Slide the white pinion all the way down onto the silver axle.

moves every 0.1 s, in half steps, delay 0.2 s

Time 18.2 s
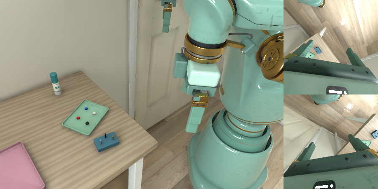C540 R525581443500600500493500400110e542538513 L528581334501600500492500400110e597523313

hold
L502500500
L503500494502496502500
R502500500 L504504483506492501500e510522483
L505508473510486503500e514538470
R502498500 L506516465514482502500e517554462
L505524461519480504500e517570456
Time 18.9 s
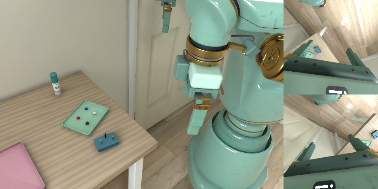C540 R525581443500600500493500400110e542538513 L528581333500600502495502400110e598525312

L502536464520478502500e510584452
L496548470522480499500e498596454
L488558481524482495500e483608458
L476566499523486493500e464614466
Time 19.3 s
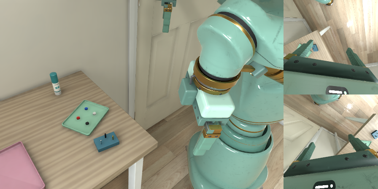C540 R525581443500600500493500400110e542538514 L529587325497599515510515402110e601539303

L462568521521492491500e443616477
L449564543515500492500e420606490
L439554560509506491500e402594504
L433542575503510492500e388576522
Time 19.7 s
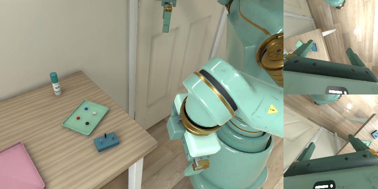C540 R525581443500600500493500400110e542537514 L524600324498595531520531407110e595563295

L428524585495514495500e383548534
L431508591486516498500e381522547
L433494591480516502500e388502554
L438482586476516505500e398486559
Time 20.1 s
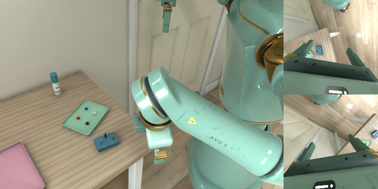C540 R525581443500600500493500400110e542538513 L510609339507594534516533407110e572579299

L447474577475514507500e413474559
L454468566475512511500e428466555
L462468555477508513500e446464549
L473470542479506511500
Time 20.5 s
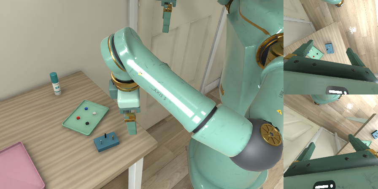C540 R525581443500600500493500400110e542538513 L496607357508598517504517402110e550577312

L481476528485504508500
L490486517491502505500
hold
L500496502
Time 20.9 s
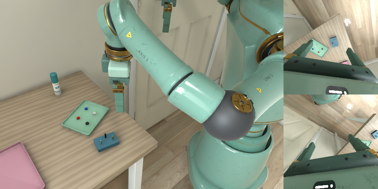C540 R525581443500600500493500400110e542537513 L490601367502600502498502400110e540570321

hold
hold
hold
hold
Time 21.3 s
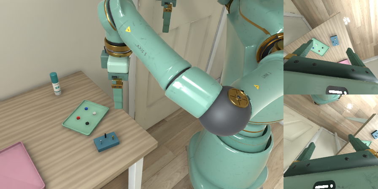C540 R525581443500600500493500400110e542537513 L489600368500600500498500400110e539569322

hold
L504498500
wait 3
L489508511500500502482
L475518523500500502464
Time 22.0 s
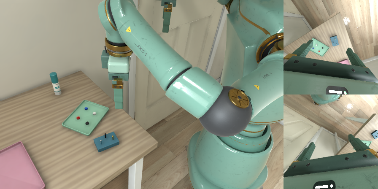C540 R525581443500600500493500400110e542537513 L489600367500600500498500400110e540569322

L462528533
L453536542500500500482
L445546547
L444554549500498502482
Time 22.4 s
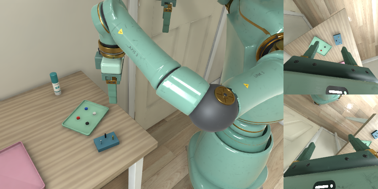C540 R525581443500600500493500400110e542537513 L483604373500600500498500400060e536571326

L446562549
L449568546500498502484
L454572540e479552561
L460574535
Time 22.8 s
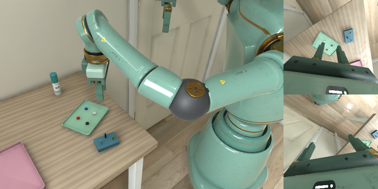C540 R525581443500600500493500400110e542537513 L471617383501600500499500400025e528578339

L471572526
L482560516
L491544507
L496528502
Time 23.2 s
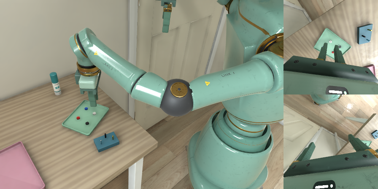C540 R525581443500600500493500400110e542538513 L464633390501600500500500400023e525589352

L500514500
hold
hold
hold
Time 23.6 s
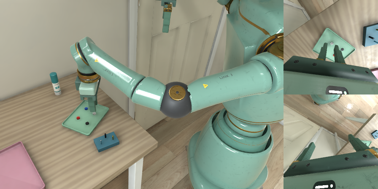C540 R525581443500600500493500400110e542538513 L463637390500600500500500400023e525591353

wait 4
L502508498
L501520494
L501526494
L502524496
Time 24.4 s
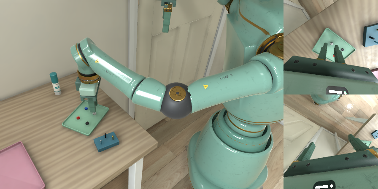C540 R525581443500600500493500400110e542538513 L463639390500600500500500400023e525592353

L502518500
L500512500
L500506500500498500500
hold
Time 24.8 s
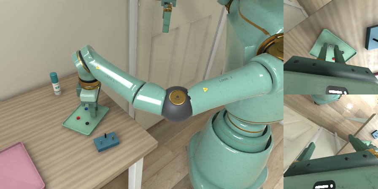C540 R525581443500600500493500400110e542538513 L463643389500600500500500400023e526594353

hold
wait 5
L502498500500500502477
hold
hold
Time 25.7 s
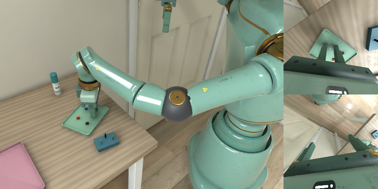C540 R525581443500600500493500400110e542538513 L463644389500600500501500400023e526595353

hold
hold
hold
hold
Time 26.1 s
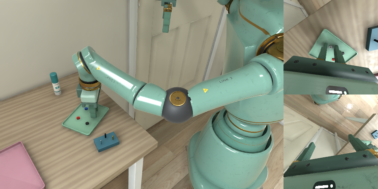C540 R525581443500600500493500400110e542538513 L463644389499600500500500400023e526595352

hold
L500494500
L502486500
L503472494500496500500
L508458481500490500500
